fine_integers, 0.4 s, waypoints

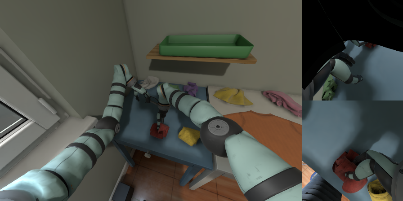R 502 108 777, -83 2 -55, 55 -2 -83, 11, tips 13 25 105, 18 49 106, 4 49 106. L 625 238 842, 0 0 -100, 0 100 0, 40, tips 13 -13 104, 18 -65 105, 4 -66 105. Base. Head 17 29. Camera 219 29 1258, 68 26 -68, 29 -96 -8
50156,10831,77709,-16437,-16033,8635,1102,1266,2534,10490,1775,4932,10567,364,4860,10558,62463,23820,84230,15,31397,-36,3967,1299,-1305,10439,1753,-6496,10540,355,-6568,10533,0,0,0,3003,4999

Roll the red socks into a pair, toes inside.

50266,10814,77678,-16479,-16091,8572,0,1279,2962,10386,1768,4740,10514,366,4760,10523,62448,23816,84239,14,31394,-40,3959,1315,-1301,10438,1752,-6426,10538,357,-6573,10529,0,4,-1,2994,4999
